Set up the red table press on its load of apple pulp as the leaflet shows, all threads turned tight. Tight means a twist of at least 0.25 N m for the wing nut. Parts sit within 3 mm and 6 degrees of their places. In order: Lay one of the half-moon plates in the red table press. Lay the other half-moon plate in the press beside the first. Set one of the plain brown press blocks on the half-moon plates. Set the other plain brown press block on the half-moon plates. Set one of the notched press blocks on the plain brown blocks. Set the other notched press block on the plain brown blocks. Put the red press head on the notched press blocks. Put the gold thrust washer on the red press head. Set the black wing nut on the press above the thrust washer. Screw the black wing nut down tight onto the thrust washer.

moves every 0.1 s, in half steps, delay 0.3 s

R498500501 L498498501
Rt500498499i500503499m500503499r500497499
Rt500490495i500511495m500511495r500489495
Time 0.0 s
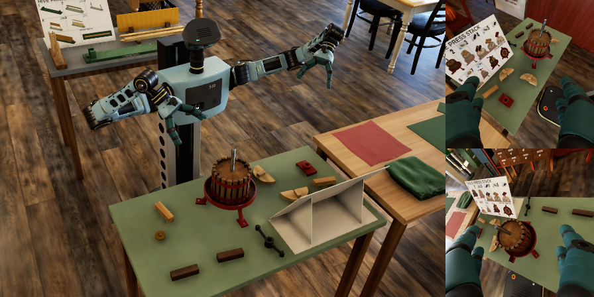C538 R480721549569567473436538433112t519434631i519566631m481566631r481434631e390735586 L606717641462568437412495547112t519566631i519434631m481434631r481566631e597734720

Rt500480489i500520489m500520489r500480489
Rt500476484i500524484m500524484r500476484
Rt500482487i500519486m500519486r500481486
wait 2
Rt500499499i500502498m500502498r500498498
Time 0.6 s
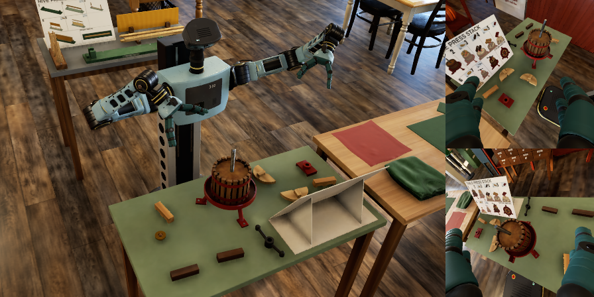C538 R480721549569567473436538433112t519409616i519589617m481589617r481411617e390735586 L606716641462568437412495547112t519566631i519434631m481434631r481566631e597734720

R499498503t500501501i500499500m500499500r500501500
R511508517500494504500t500513508i500487508m500487508r500513508
R533524539503482510500
R552542561503470519500t500511506i500487508m500487508r500513508 L499500503
R567554575505464522500t500511507i500488508m500488508r500512508 L499500503
R572558581503460526500t500512508i500488508m500488508r500512508
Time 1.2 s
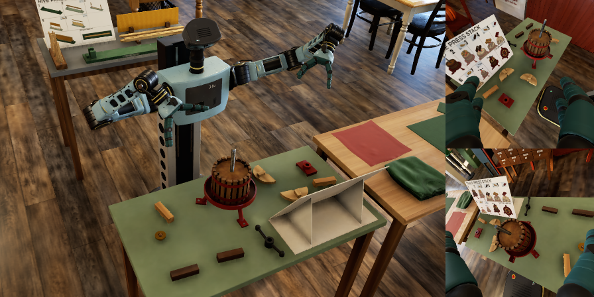C538 R481721550569568474437537432112t519413619i519587618m481587618r481413618e390735585 L606716641462568437412495547112t519566631i519434631m481434631r481566631e597734720

R576560584503458526500t500512507i500488507m500488507r500512507
R576560584501458527500t500512505i500487505m500487505r500513505
R576560584500458525500t500511503i500488503m500488503r500512503e569472469
R575560582500458525500t500512501i500489501m500489501r500511501
R576560579497458524500t500512500i500487500m500487500r500513500
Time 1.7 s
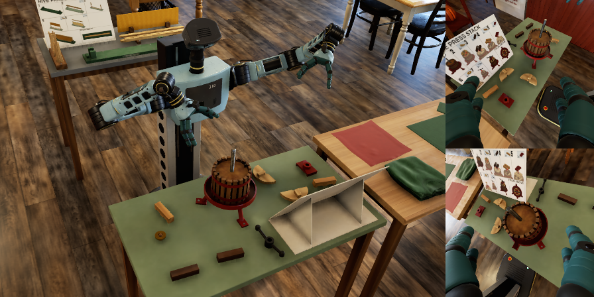C538 R495733565561579492451530418112t519431629i519570629m481570629r481430629e400731579 L606717641462568437412495547112t519566631i519434631m481434631r481566631e597734720

R578560576497458524500t500511500i500488500m500488500r500512500
R581562572495458523500t500512500i500488500m500488500r500512500
R585564567495458523500t500512500i500488500m500488500r500512500
R588564564494458522500t500511500i500488500m500488500r500512500e623486487
R589566558491456521500t500512500i500488500m500488500r500512500e628488496
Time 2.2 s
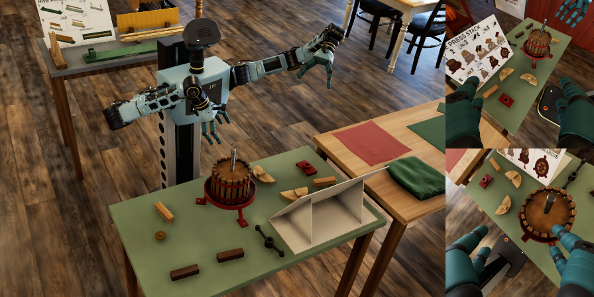C538 R511746582545589507472521406085t519450631i519551631m481551631r481449631e418726573 L606716641463568437412495547112t519566631i519434631m481434631r481566631e597734720

R590570555490456519500t500512500i500488500m500488500r500512500e631492505
R589576549488458520500t500501500i500497500m500497500r500503500
R586582544487458518500t500508498i500487498m500487498r500513498
R581588535487458518500t500504500i500495500m500495500r500505500
R575594527486458517500t500502500i500498500m500498500r500502500
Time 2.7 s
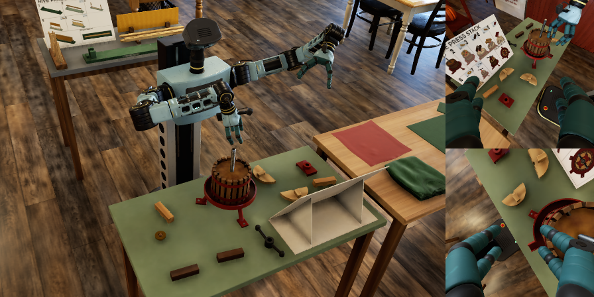C538 R529760594526596513499514401049t519468631i519534631m481534631r481466631e445724572 L606717641462568437412495547112t519566631i519434631m481434631r481566631e597734721

R568600520485458515500t500510498i500485497m500485497r500515497
R562604514483456514500t500501500i500499500m500499500r500501500
R556606510483456514500t500498501i500502501m500502501r500498501e588540543
R550608507483456514500t500495501e583540548
R543600504483460511500e572536547
